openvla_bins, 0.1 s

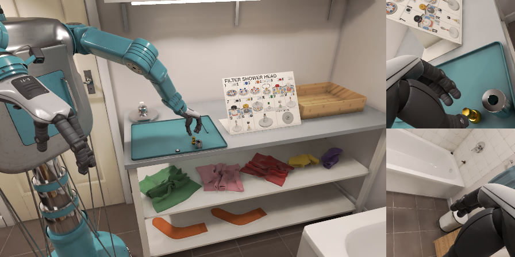R -222 43 434, 3 88 47, 88 20 -43, 96, tips 15 -12 123, 21 106 124, 4 106 125. L 1 15 1226, 3 88 47, -73 34 -59, 24, tips 15 -27 124, 24 -66 125, 7 -66 125. Base. Camera 1465, -3 -88 -47

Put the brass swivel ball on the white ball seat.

128 128 128 128 128 128 255 128 128 128 128 128 128 128 128 128 128 133 131 129 129 128 64 128 128 128 128 128 128 128 128 128 128 128 128
